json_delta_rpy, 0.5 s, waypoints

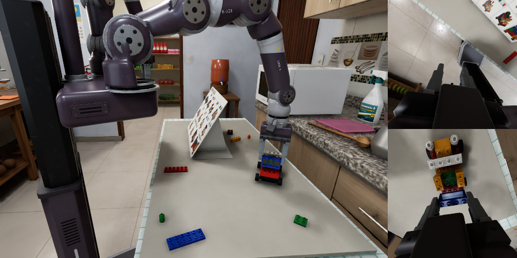R 494 -295 921, 0 0 -100, 63 -77 0, 63. L 266 361 1139, 0 0 -100, -2 -100 0, 40. Base. Camera -66 -721 1262, 47 81 -34, 87 -49 1

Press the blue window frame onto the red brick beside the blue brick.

{"right": {"position": {"x": -0.4, "y": 0.5, "z": -12.4}, "rotation": {"roll": -0.1, "pitch": -0.1, "yaw": 0.0}, "grip": 0.57}, "left": {"position": {"x": -0.3, "y": 0.2, "z": 0.0}}}
